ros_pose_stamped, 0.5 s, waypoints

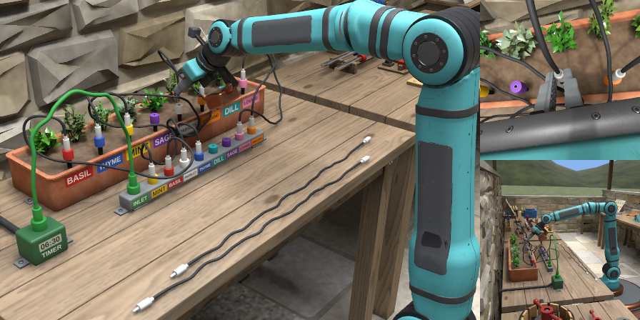R 830 3 970, 69 11 -72, 16 -99 0, 12. Camera -297 969 1527, 61 -65 -46, -72 -69 1
pose: {position: {x: 0.8302, y: 0.0029, z: 0.9700}, orientation: {x: -0.924, y: -0.076, z: -0.375, w: 0.030}}
gripper: {position: 0.0123}

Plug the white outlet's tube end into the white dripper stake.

pose: {position: {x: 0.8287, y: 0.0063, z: 0.9535}, orientation: {x: -0.925, y: -0.079, z: -0.370, w: 0.032}}
gripper: {position: 0.0000}
